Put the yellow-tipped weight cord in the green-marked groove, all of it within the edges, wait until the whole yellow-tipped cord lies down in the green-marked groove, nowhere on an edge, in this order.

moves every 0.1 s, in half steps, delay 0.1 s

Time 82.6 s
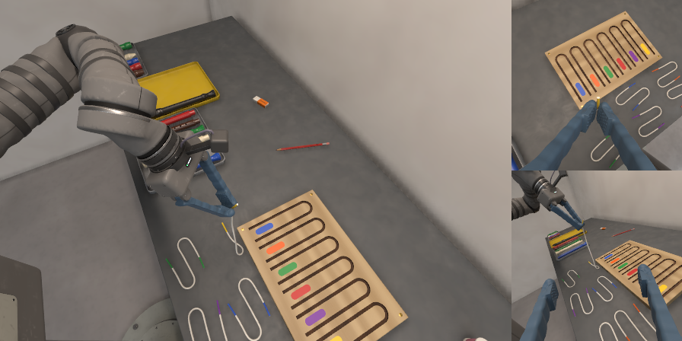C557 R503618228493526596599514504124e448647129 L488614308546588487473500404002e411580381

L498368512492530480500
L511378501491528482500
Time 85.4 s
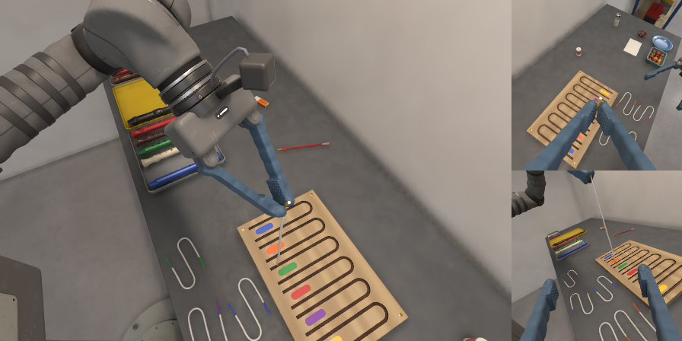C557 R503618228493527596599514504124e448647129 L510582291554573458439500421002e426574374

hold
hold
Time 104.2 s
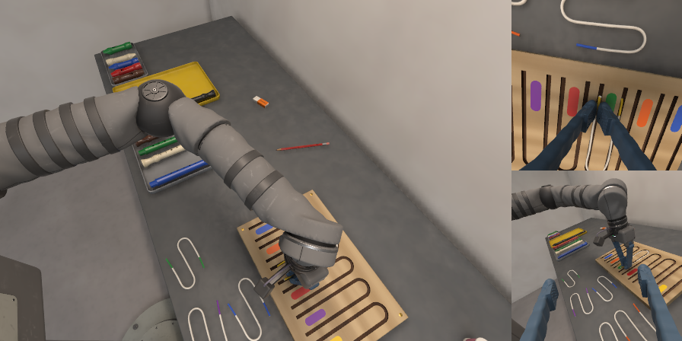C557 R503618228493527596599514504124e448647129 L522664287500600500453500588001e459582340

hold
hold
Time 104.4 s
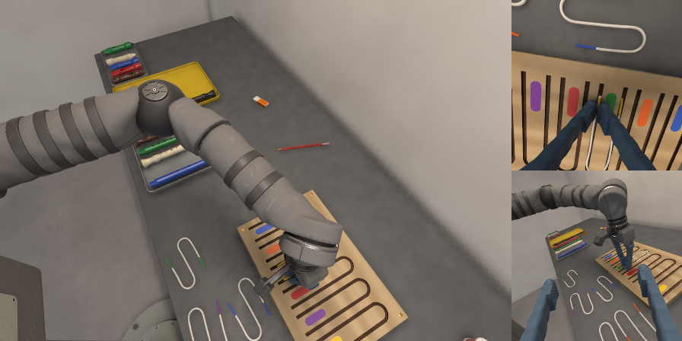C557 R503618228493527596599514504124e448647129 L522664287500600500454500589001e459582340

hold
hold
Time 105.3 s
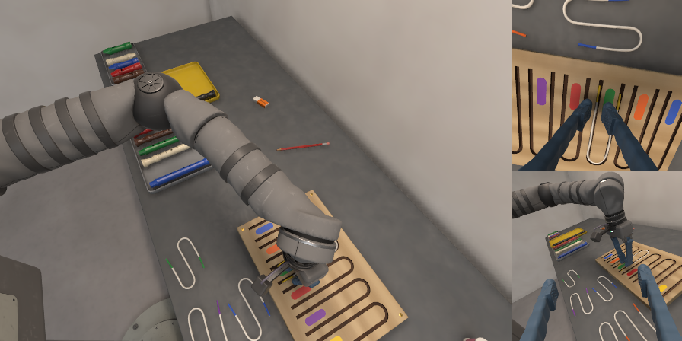C557 R503618228493527596599514504124e448647129 L522659287505600500454502589021e458579342

L482410500496500451500
L475408501497500449500
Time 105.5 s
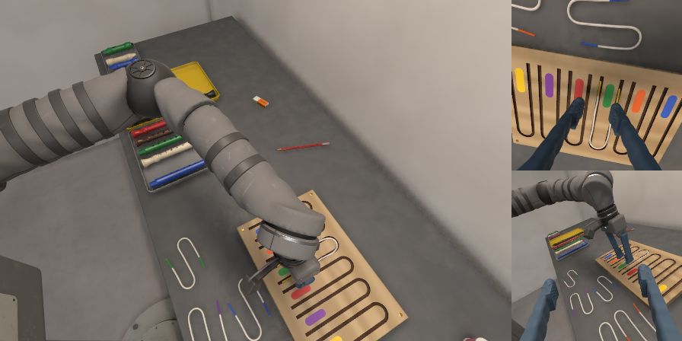C557 R503618228493527596599514504124e448647129 L521652287517599500455508589040e454576348

L463412501497500449500
L457418500496500451500
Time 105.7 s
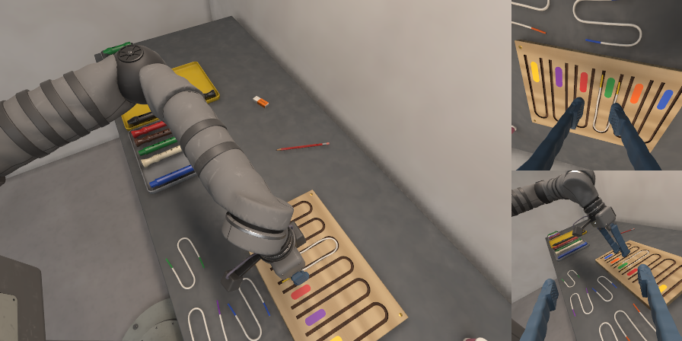C557 R503618228493526596599514504124e448647129 L520644288532595499456516589040e449574355

L459436501498500461500
L469458500499500472500
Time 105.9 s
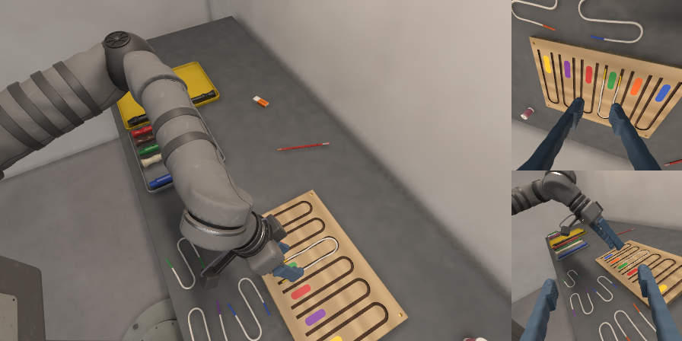C557 R503618228493526596599514504124e448647129 L516636288547588498460523588040e443572361

L484478501
hold
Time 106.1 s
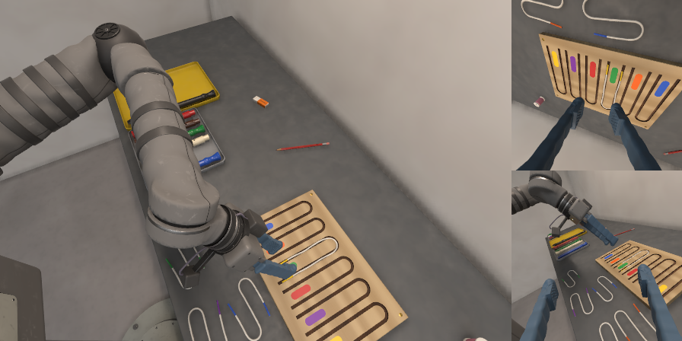C557 R503618228493526596599514504124e448647129 L513632288555583498462528588040e440571364

hold
hold
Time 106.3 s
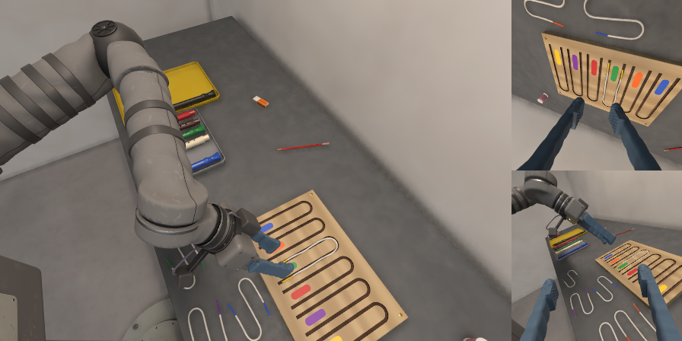C557 R503618228493527596599514504124e448647129 L512631288557582498463529588040e439570365

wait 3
L498500499
hold
hold
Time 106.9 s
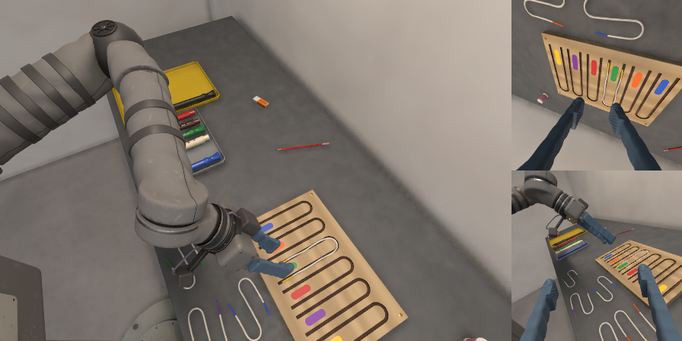C557 R503618228493527596599514504124e448647129 L512631288557582498463529588040e439570364

hold
hold
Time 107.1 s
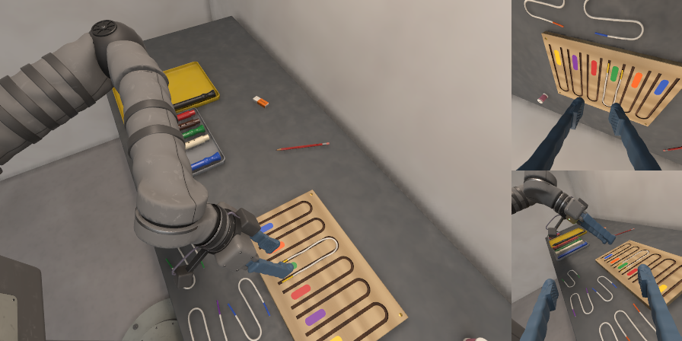C557 R503618228493527596599514504124e448647129 L512631288557582498463529588040e439570364

hold
hold
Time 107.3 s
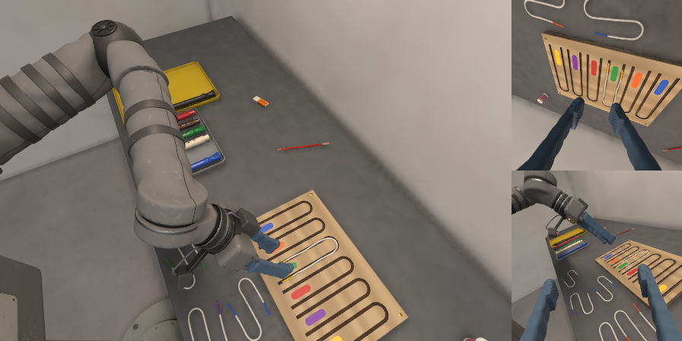C557 R503618228493527596599514504124e448647129 L512631288557582498463529588040e439570364

hold
hold
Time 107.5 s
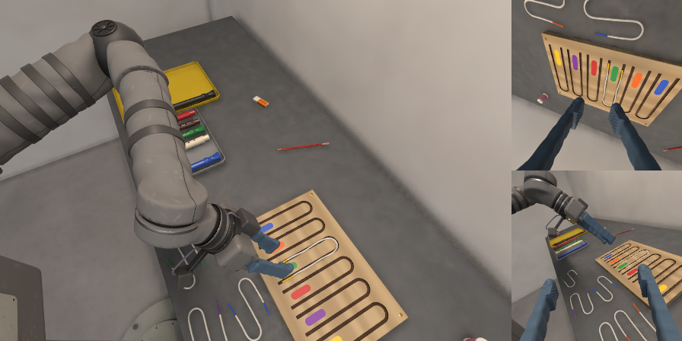C557 R503618228493527596599514504124e448647129 L512631288557582498463529588040e439570364

hold
hold
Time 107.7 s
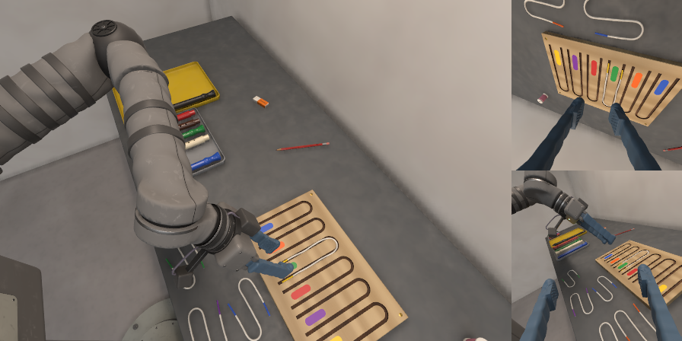C557 R503618228493527596599514504124e448647129 L512631288557582498463529588040e439570364

hold
hold
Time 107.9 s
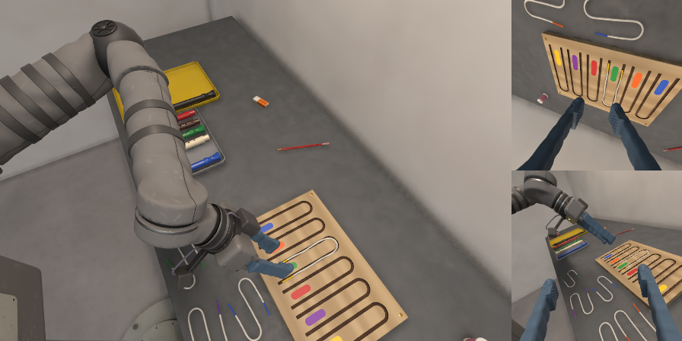C557 R503618228493527596599514504124e448647129 L512631288557582498463529588040e439570364

hold
hold
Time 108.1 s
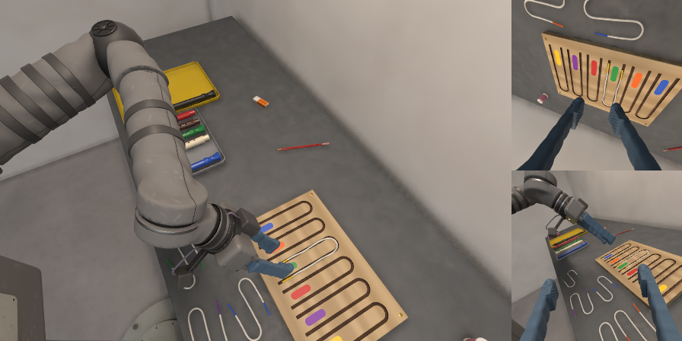C557 R503618228493527596599514504124e448647129 L512631288557582498463529588040e439570364

hold
hold
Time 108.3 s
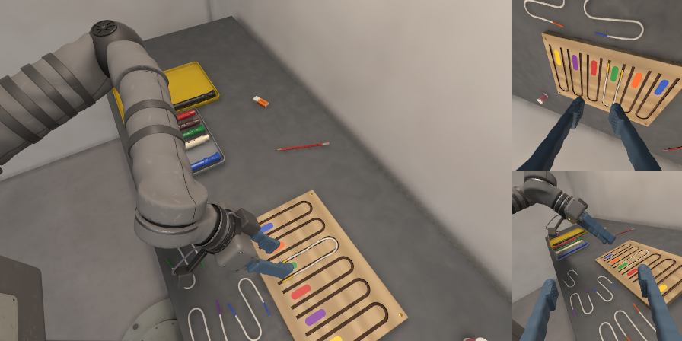C557 R503618228493527596599514504124e448647129 L512631288557582498463529588040e439570364

hold
hold
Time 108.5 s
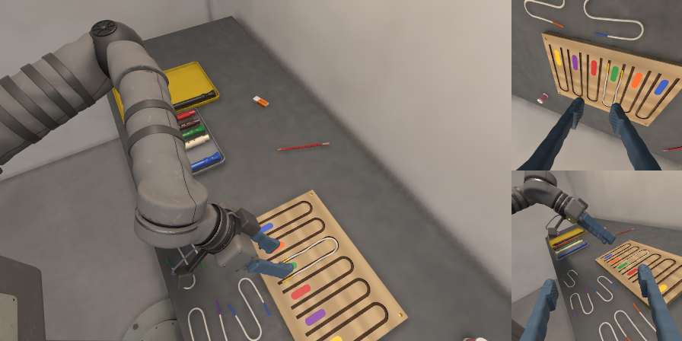C557 R503618228493527596599514504124e448647129 L512631288557582498463529588040e439570364

hold
hold
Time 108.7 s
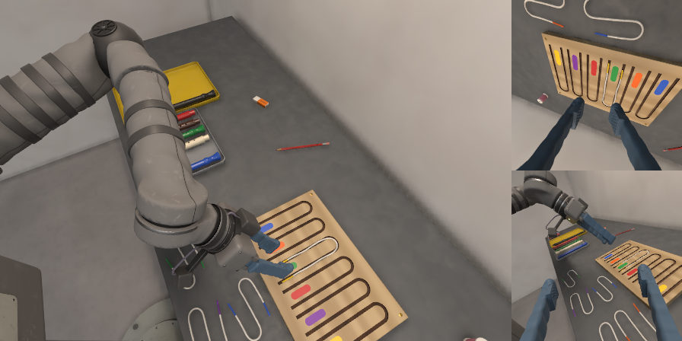C557 R503618228493527596599514504124e448647129 L512631288557582498463529588040e439570364

done
